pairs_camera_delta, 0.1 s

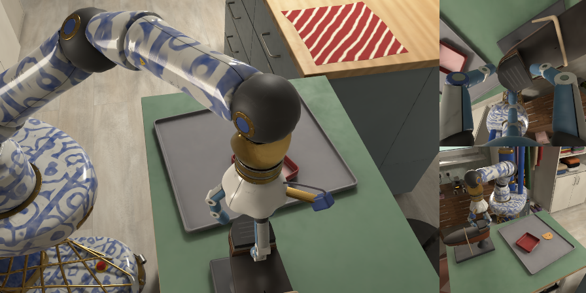R 47 122 618, -1 65 76, -76 49 -43, 67, tips 0 -42 147, 36 21 147, -36 21 147. Camera 741, 2 -65 -76

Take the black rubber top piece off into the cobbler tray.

position x=+0 y=+1 z=+2 rotation rx=-0.1 ry=-0.1 rz=+0.0 grip=+1 thumb thumb_x=+0 thumb_y=+0 thumb_z=+0 index index_x=+1 index_y=+0 index_z=+0 middle middle_x=-1 middle_y=+0 middle_z=+0
